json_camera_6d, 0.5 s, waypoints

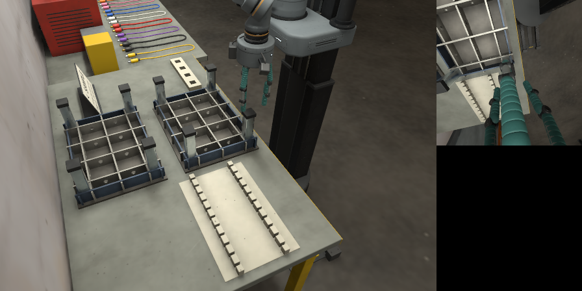R 99 -138 984, 0 72 69, 58 -56 59, 68. Base. Camera 783, 0 -72 -70
{"arm": {"position": [0.099, -0.138, 0.984], "rotation": [-0.813, -0.404, 0.420, 0.583, -0.561, 0.588], "gripper": 0.068}, "base": [0.000, 0.000, 0.000]}

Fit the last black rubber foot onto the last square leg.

{"arm": {"position": [0.099, -0.164, 0.960], "rotation": [-0.813, -0.408, 0.416, 0.583, -0.567, 0.582], "gripper": 0.102}, "base": [0.000, 0.000, 0.000]}
